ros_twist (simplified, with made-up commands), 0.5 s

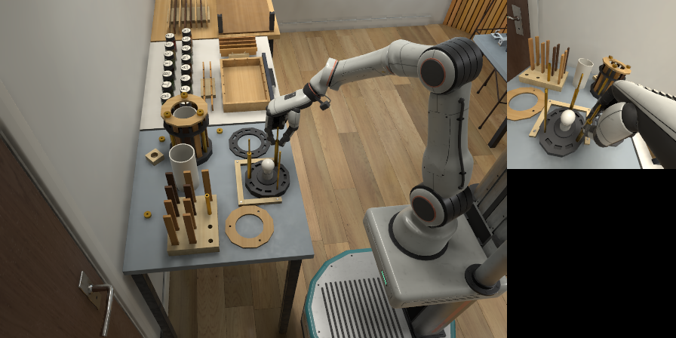R 423 -386 972, 14 23 -96, 96 -27 7, 0, tips 22 53 176, 23 82 178, 10 64 90, -15 61 80, -31 59 73. Base. Camera 606 531 1950, -7 -63 -77, -99 11 0

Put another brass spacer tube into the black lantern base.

twist: {linear: {x: 0.000, y: 0.000, z: -0.001}, angular: {x: 0.00, y: 0.00, z: 0.00}}
gripper: {position: 0.005}
thumb: {thumb_x: -0.005, thumb_y: -0.026, thumb_z: 0.006}
index: {index_x: -0.002, index_y: 0.025, index_z: 0.006}
middle: {middle_x: 0.000, middle_y: 0.000, middle_z: 0.003}
ring: {ring_x: 0.000, ring_y: -0.001, ring_z: 0.003}
little: {little_x: -0.001, little_y: 0.000, little_z: 0.002}
cmd_vel: {linear: {x: 0.000, y: 0.000}, angular: {z: 0.000}}
